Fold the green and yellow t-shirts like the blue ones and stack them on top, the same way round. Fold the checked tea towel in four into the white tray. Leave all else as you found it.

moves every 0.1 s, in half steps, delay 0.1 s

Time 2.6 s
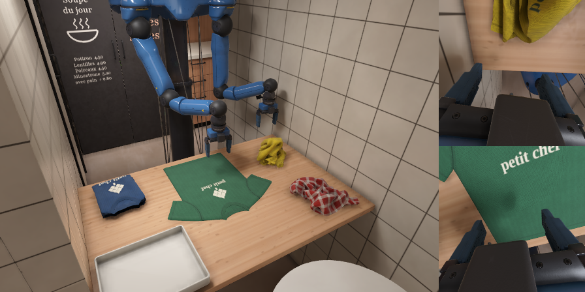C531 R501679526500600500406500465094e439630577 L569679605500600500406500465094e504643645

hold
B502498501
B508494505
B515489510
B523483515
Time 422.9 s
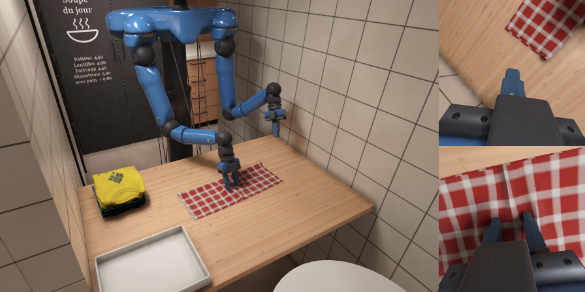C531 R518706496519594471416500446037e440660555 L573667549508587451416533544000e518665616

R500490503 L506488506497496497500
R504478504 L511480512493494496500
R506466506 L515470516490494493500
R508464509 L519462520487492490500
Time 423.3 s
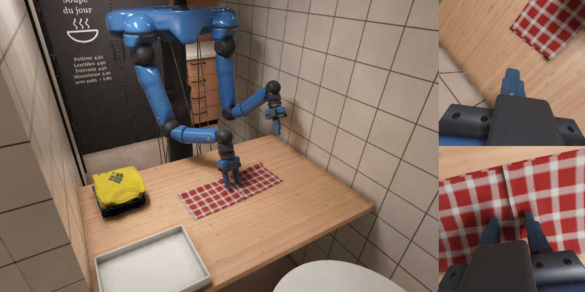C531 R519701497519594471416500446056e440660555 L576663551513584447416538539000e517665617

R514462512 L521458522485490490500
R524454519501498499500 L524454525483488488500
R535446528503498494500 L525452523483488488500
R542444535504498493500 L525454523485490487500
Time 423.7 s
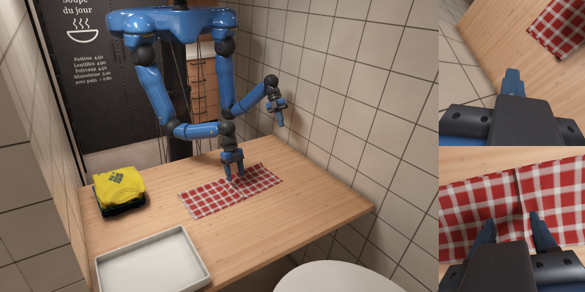C531 R524691501521594473416503446056e444659555 L581653556525575439417549526000e516665619

R547442538504498493500 L522456523486490488500
R546446536504498493500 L519462520487490493500
R543452533504500493500 L517468517490492498500
R533464526504500493500 L512476513494494500500
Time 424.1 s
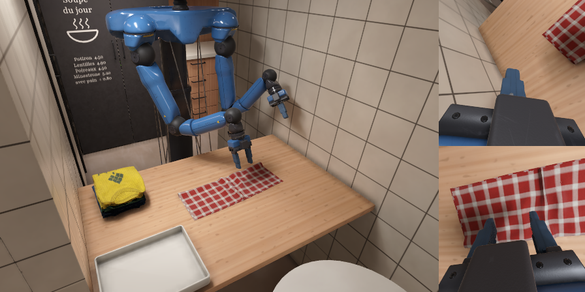C531 R534680509526593476417509445056e451656554 L585645561533568434418556516000e517665620

R522476517 L507484507499496501500
R510488507
hold
L500500500
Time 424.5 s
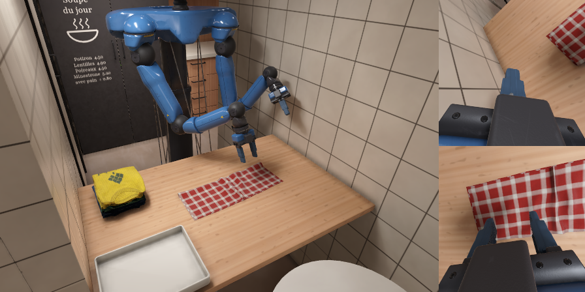C531 R537676511528593477417511445056e454654554 L586643561534567434418555514000e519665619

hold
B500499500
B500491500
B500477500
B500463500
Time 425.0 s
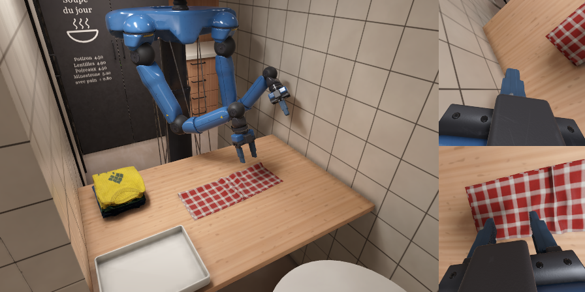C531 R534677510527593476417510445056e450655552 L584643560534567434417555514000e516665617

B500453499
B500449499
B500451500
B500460500
